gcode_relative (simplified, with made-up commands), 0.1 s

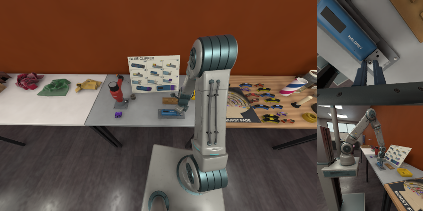R 448 73 39, 0 0 -100, 87 -49 0, 12. Base. Camera -4 163 730, 58 9 -81, 16 -99 0

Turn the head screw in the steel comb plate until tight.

G91 G1 X1.5 Y-0.6 Z-0.1 A-0.1 B0.0 C12.7 S22.0
